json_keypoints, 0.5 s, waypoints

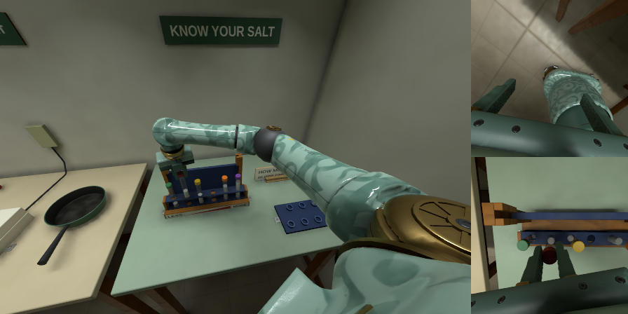R 598 -156 1005, 19 -5 -98, -24 -97 1, 22. L 278 239 761, 0 0 -100, 0 -100 0, 110. Base. Head -38 37. Camera 125 -53 1418, 63 -49 -60, -61 -79 0
{"right": {"points": [575.2, -149.5, 1122.2, 603.3, -135.8, 1004.5, 593.1, -176.2, 1004.8]}, "left": {"points": [278.2, 239.5, 881.1, 278.2, 174.5, 761.1, 278.2, 304.5, 761.1]}, "base": [0.0, 0.0, 0.000], "head": [-0.657, 0.643]}

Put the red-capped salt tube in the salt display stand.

{"right": {"points": [575.0, -149.2, 1074.7, 602.7, -137.3, 957.1, 593.6, -173.8, 957.3]}, "base": [0.0, -0.1, 0.000], "head": [-0.655, 0.644]}
